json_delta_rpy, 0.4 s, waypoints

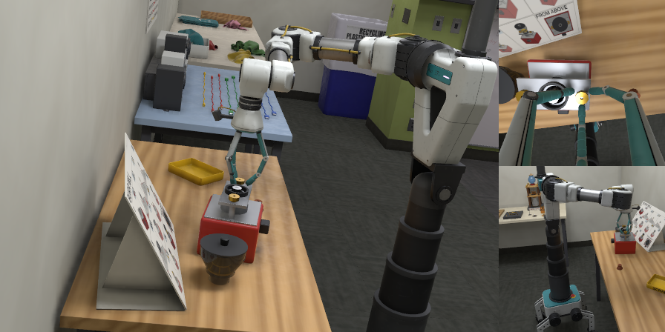R 502 -132 170, 0 0 -100, -74 -67 1, 35, tips 0 -24 200, 20 12 199, -21 12 199. Base. Camera 923 1397 772, -26 -91 -33, -96 23 14

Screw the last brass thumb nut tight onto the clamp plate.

{"arm": {"position": {"x": 0.1, "y": -0.1, "z": 0.1}, "rotation": {"roll": 0.1, "pitch": 0.0, "yaw": 0.0}, "grip": 0.14, "thumb": {"thumb_x": 0.0, "thumb_y": 5.0, "thumb_z": 0.0}, "index": {"index_x": -4.0, "index_y": -2.0, "index_z": 0.0}, "middle": {"middle_x": 4.0, "middle_y": -2.0, "middle_z": 0.0}}, "base": {"forward": 0.0, "left": -0.1, "turn_left": 0.0}}
